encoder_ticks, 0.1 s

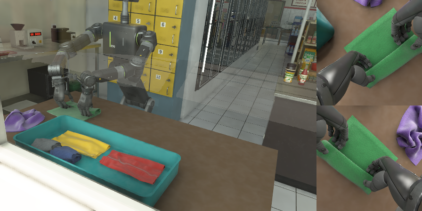R joints 71 4 -80 39 82 -79 31, 527 -18 836, -67 9 -74, 74 14 -65, 28, tips 15 26 124, 22 69 126, 3 70 126, -13 68 123, -29 71 110. L joints 67 18 -71 50 75 -83 25, 529 132 836, -66 -9 -74, -75 14 65, 29, tips 15 -25 124, 21 -68 125, 4 -70 125, -14 -71 122, -29 -71 110. Torso joints 333. Base. Camera 1587 1092 1463, -83 -40 -38, -46 88 9
2859,2089,1132,2497,2976,1153,2398,28,15,26,124,22,69,126,3,70,126,-13,68,123,-29,71,110,2808,2255,1245,2614,2905,1100,2330,29,15,-25,124,21,-68,125,4,-70,125,-14,-71,122,-29,-71,110,333,0,0,2048

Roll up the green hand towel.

2863,2100,1130,2523,2966,1161,2413,44,15,18,124,21,76,126,4,75,126,-13,75,122,-28,78,109,2810,2262,1246,2631,2899,1107,2339,43,15,-18,124,21,-76,125,4,-76,125,-13,-75,122,-28,-77,109,333,0,0,2048
